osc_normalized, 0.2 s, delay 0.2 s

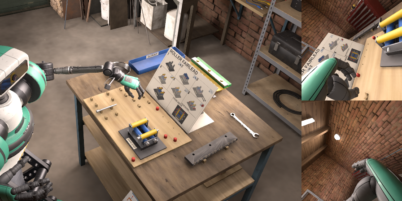R 317 -368 574, 64 76 12, 75 -65 11, 96, tips 15 -12 123, 21 106 124, 4 106 125, -13 107 122, -28 104 102. L 489 527 125, 27 17 -95, -96 15 -25, 24, tips 15 -28 125, 24 -66 125, 6 -66 125, -10 -40 66, -22 -39 59. Base. Camera 645 -966 1417, -4 75 -66, 99 12 8

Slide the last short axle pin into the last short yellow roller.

[0.000, 0.000, 0.000, 0.000, 0.000, 0.000, -1.00, 0.000, 0.000, 0.000, 0.000, 0.000, 0.000, 0.000, 0.000, 0.000, 0.000, 0.000, 0.000, 0.000, 0.000, 0.000, -0.248, -0.053, 0.015, -0.174, -0.046, -0.285, 0.50, 0.000, 0.000, 0.000, 0.000, 0.000, 0.000, 0.000, 0.000, 0.000, 0.000, 0.000, 0.000, 0.000, 0.000, 0.000, 0.000, 0.000, 0.000]
